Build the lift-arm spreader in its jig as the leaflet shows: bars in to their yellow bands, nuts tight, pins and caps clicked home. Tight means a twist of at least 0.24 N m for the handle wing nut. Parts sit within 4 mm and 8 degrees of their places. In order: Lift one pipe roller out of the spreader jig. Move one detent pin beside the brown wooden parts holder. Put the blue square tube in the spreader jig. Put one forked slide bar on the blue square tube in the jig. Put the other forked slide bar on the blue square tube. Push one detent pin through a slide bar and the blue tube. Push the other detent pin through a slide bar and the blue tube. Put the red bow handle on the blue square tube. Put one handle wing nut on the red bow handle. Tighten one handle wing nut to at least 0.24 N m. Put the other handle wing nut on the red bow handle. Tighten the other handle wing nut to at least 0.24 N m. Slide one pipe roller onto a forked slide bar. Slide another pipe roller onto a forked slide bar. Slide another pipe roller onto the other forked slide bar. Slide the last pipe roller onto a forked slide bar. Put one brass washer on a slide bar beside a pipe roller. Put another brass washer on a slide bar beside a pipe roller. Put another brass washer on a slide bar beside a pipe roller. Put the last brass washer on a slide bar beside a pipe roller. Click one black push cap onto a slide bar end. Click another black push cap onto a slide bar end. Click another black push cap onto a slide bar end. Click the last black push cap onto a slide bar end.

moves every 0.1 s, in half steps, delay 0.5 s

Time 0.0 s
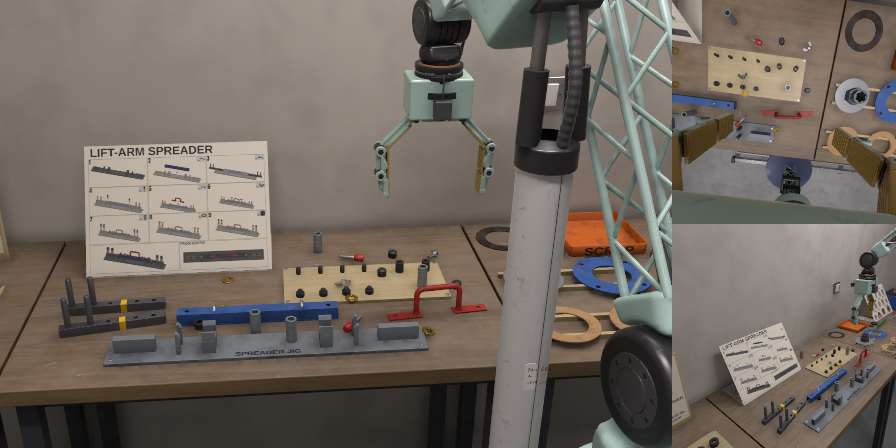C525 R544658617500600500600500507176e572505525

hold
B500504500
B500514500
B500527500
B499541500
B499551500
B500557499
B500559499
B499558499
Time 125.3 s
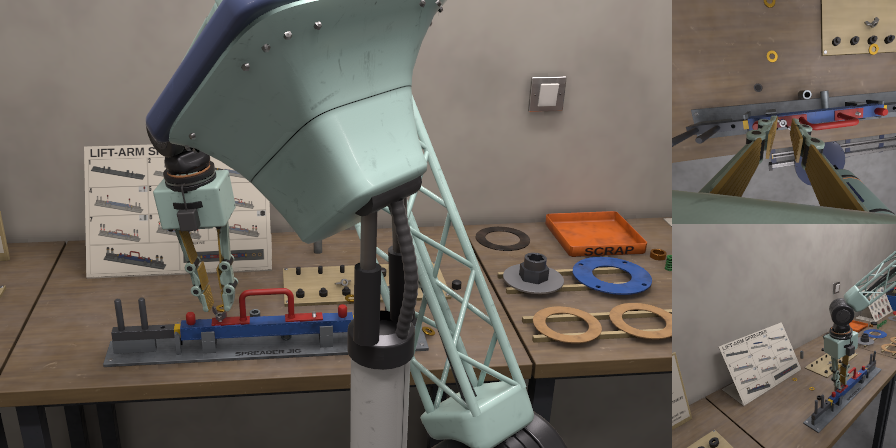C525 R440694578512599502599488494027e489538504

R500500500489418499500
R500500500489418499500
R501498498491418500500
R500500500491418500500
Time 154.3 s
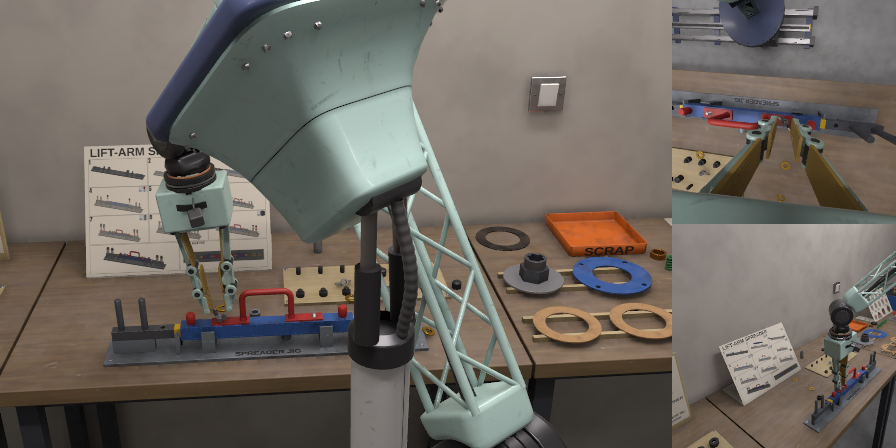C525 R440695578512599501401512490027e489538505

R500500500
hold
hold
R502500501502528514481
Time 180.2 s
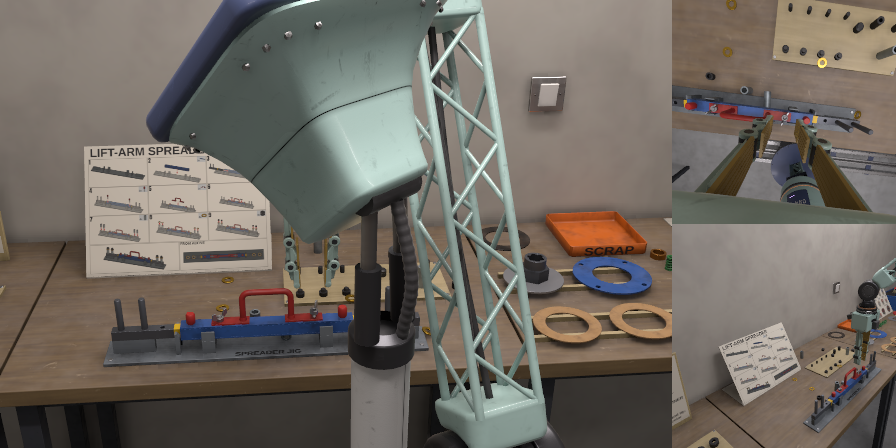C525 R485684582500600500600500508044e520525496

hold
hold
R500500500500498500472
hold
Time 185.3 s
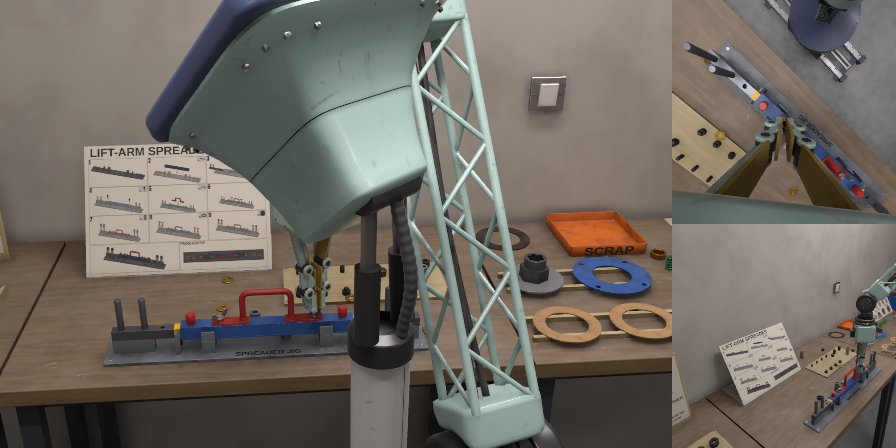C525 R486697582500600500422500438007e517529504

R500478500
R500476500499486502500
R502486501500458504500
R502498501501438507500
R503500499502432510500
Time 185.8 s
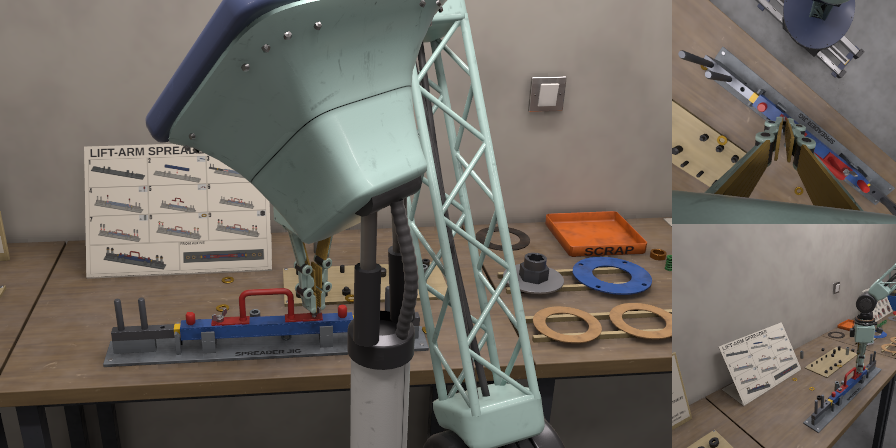C525 R486697582500600500419500441007e517529504

R502500501502432510500
R502500501503432508500
R502500501505432509500
R502500501505432509500
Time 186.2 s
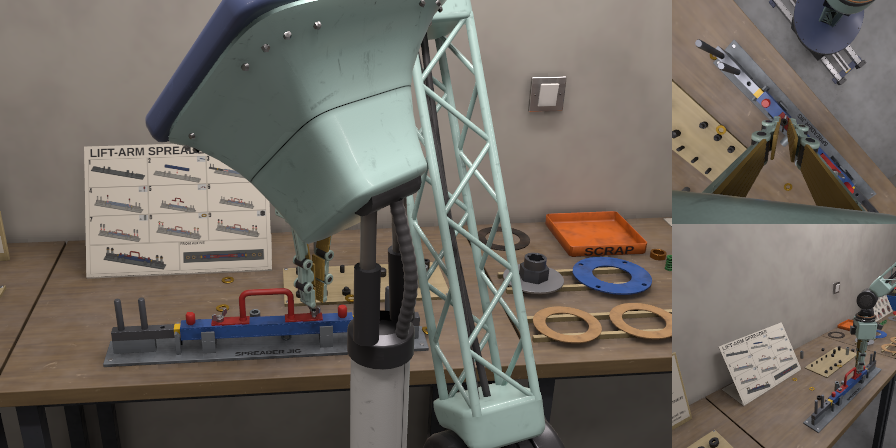C525 R486693582498600500432499426016e518528502

R502500501505428507500
R500500500509422504500
R500500500510418503500
R501500498511418501500
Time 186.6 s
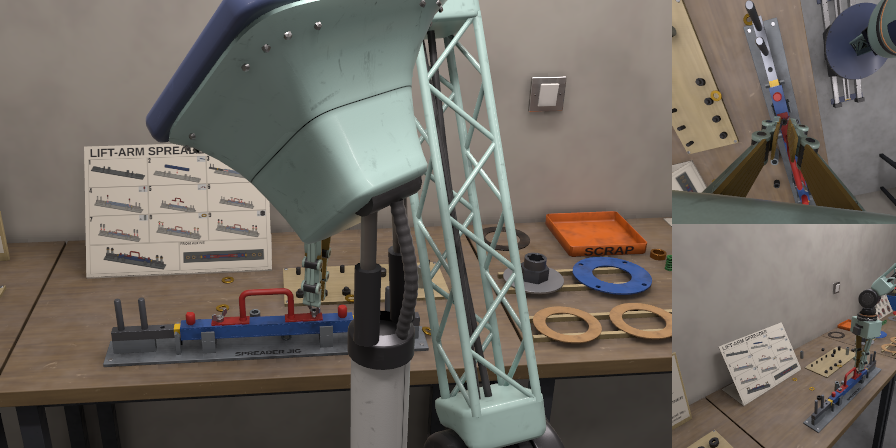C525 R486693582492600499477498403016e521528502

R500502500509418500500
R498500499509416500500
R499500502511416501500
R500500500511416501500
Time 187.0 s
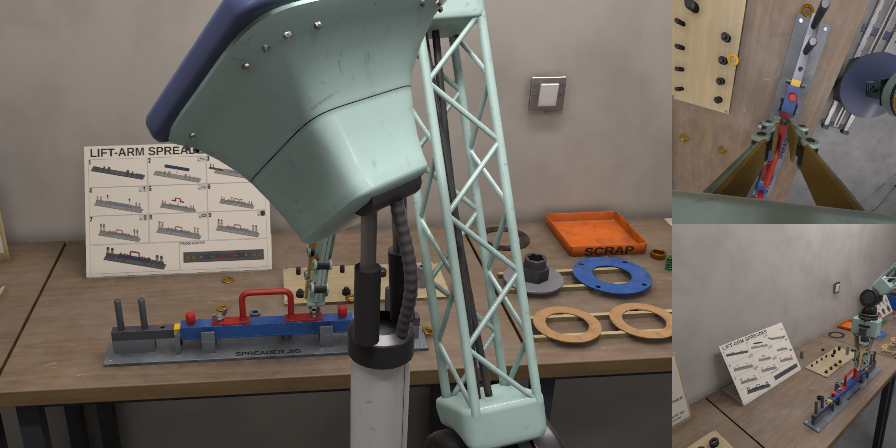C525 R486693582488599499531503405016e523527502

R501500498511416501500
R500500500508416502500
R500498500509416500500
R499500502508416493500
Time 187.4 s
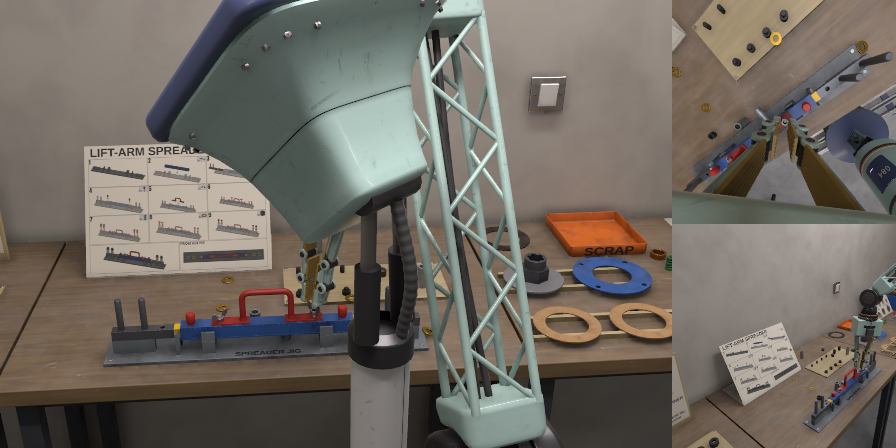C525 R486694582488599499580509441016e523527502

R496500498510414489500
R497500501509414491500
R500504500506424496500
R500516500503456499500
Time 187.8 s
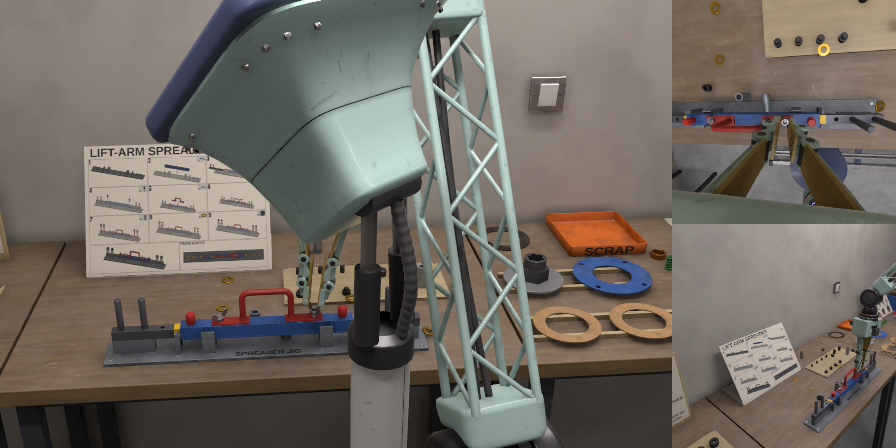C525 R486693582488599499599512499016e523527502

R500526500502484501500
R500518500
hold
R500500500500502500500
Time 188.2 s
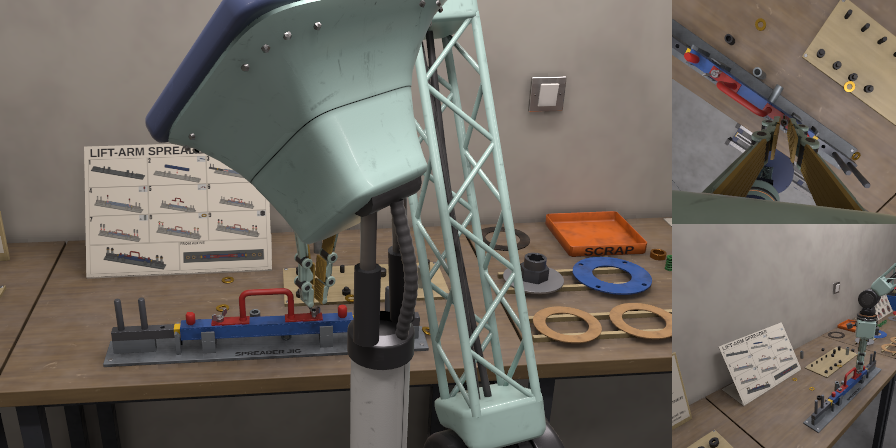C525 R486693582494600500581505558016e521528502

hold
R500502500498506499492
R498500499499526493500
R497500501501546489500
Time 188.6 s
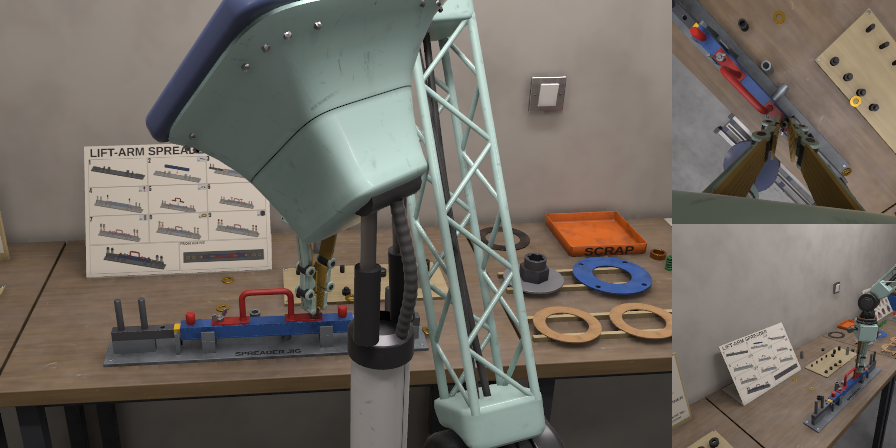C525 R486697582494600500572505569016e520529504

R498500499500562491500
R500500500500572496500
R500500500499580497500
R500500500500582500500
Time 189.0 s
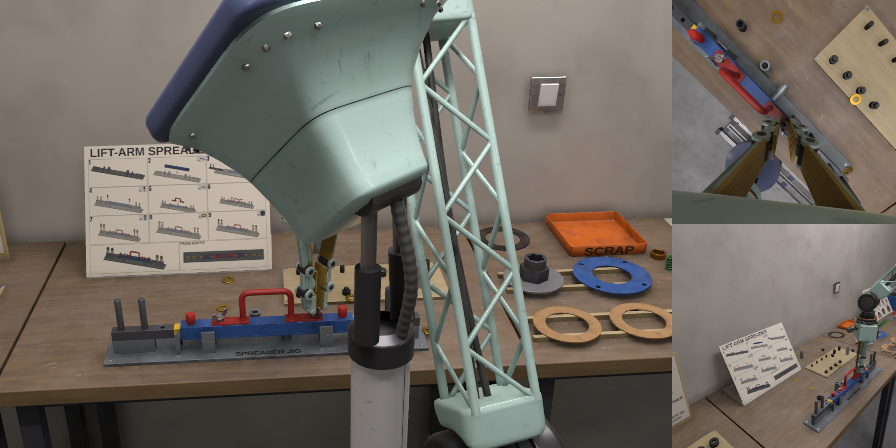C525 R486697582495600499575504566016e520529504

R500500500500582500500
R500500500500582500500
R500500500500582500500
R500500500502582501500
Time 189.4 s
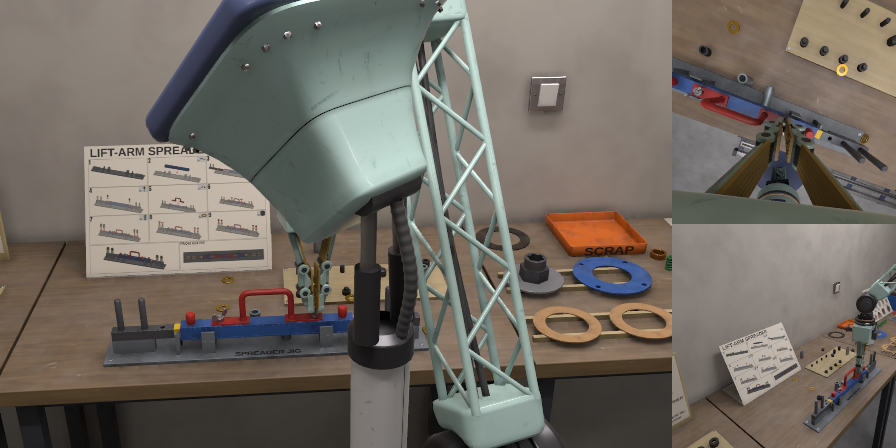C525 R486697582500600500597500524006e517529504

R500500500502582501500
R500500500500582500500
R500500500499582502500
R500500500499580502500
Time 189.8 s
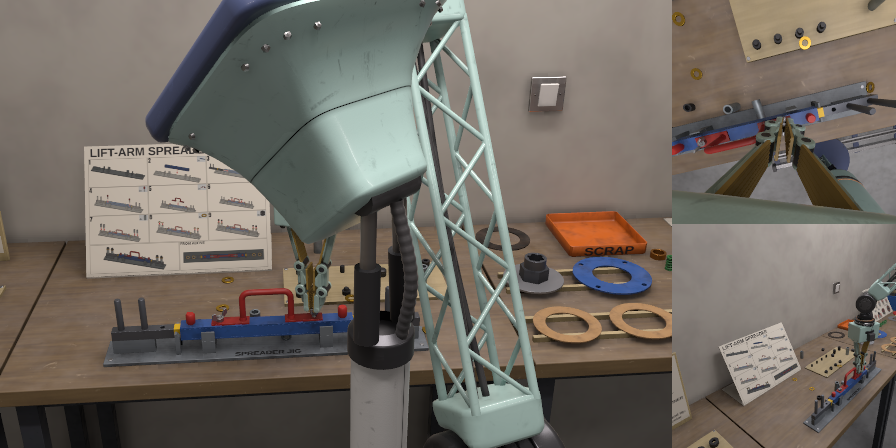C525 R486697582501600500593499464005e517529504

R500500500500580500500
R500500500500582500500
R500500500500582500500
R500500500500582500500
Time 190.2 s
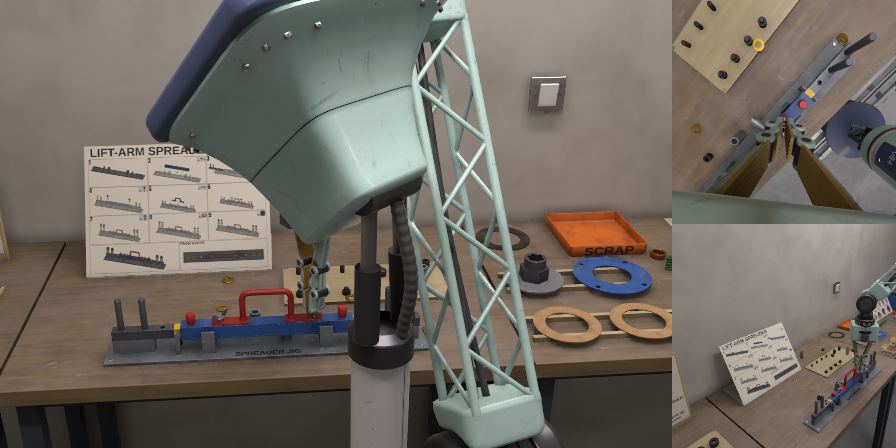C525 R486697582500600500556500417005e517529504

R500500500500582500500
R500500500500582500500
R500500500500582500500
R500500500500582500500
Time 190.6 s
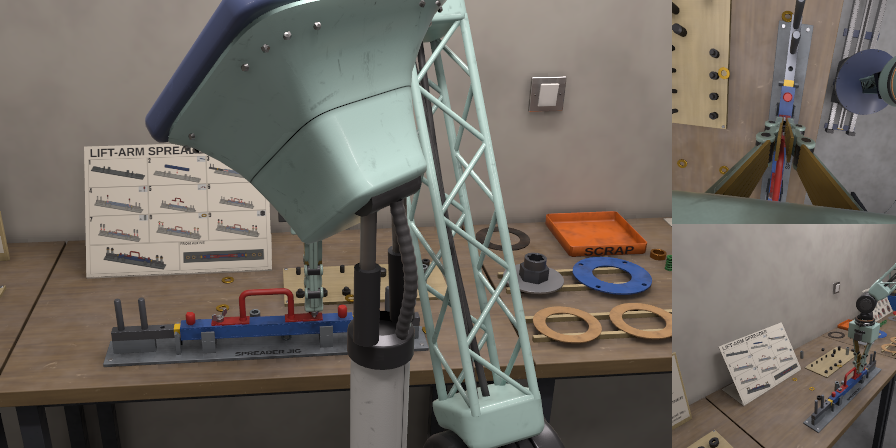C525 R486697582500600500500500400005e517529504

R500500500500556500500
R500500500500524500500
hold
hold
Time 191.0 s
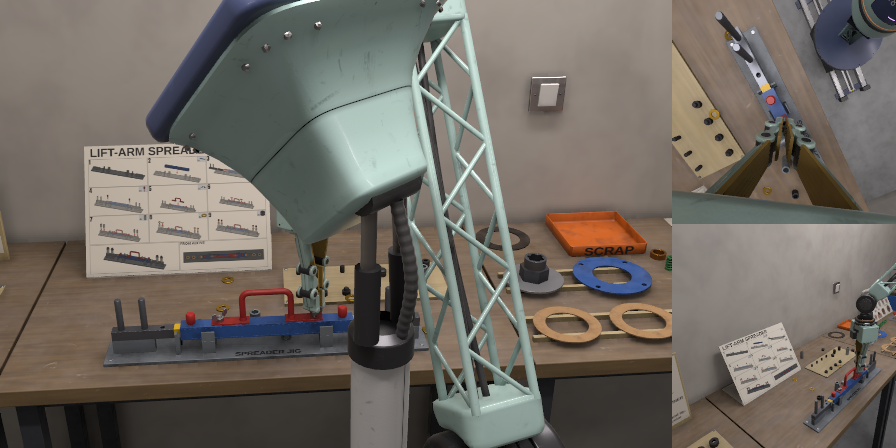C525 R486697582500600500443500418005e517529504

R500486500500498500510
R500474500500494500500
R500478500500472504500
R502494501501446507500
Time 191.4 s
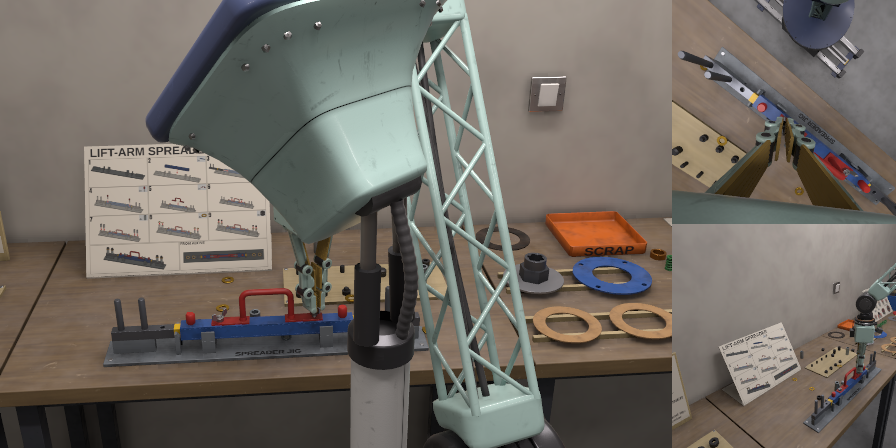C525 R486697582500600500419500442005e517529504

R504500502500432509500
R503498499502432510500
R502500501503432508500
R503500499505432509500
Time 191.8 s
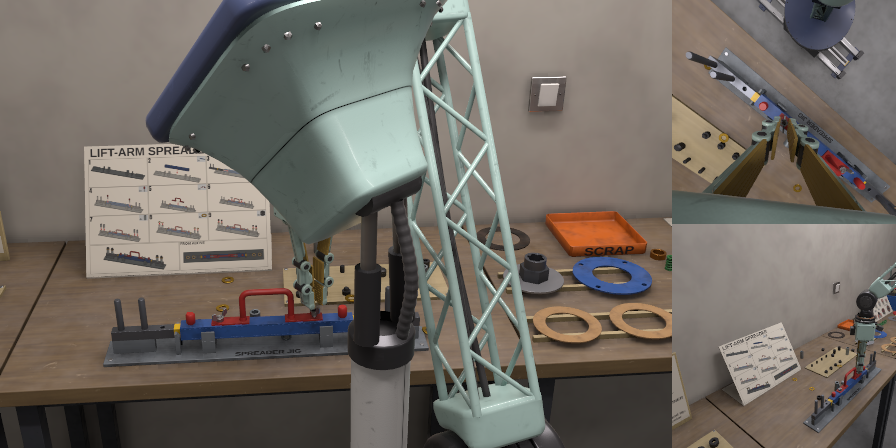C525 R486694582500600500421500438016e518529503

R499500502505434509500
R500500500505432509500
R500500500508426506500
R502500501510420503500
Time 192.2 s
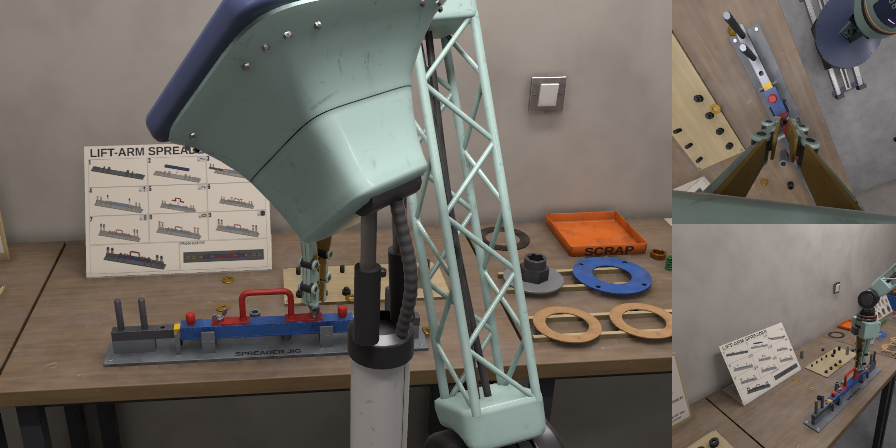C525 R486694582494600500459497409016e520528502

R501498498511418501500
R500502500509418500500
R500500500509418500500
R499500502511418501500
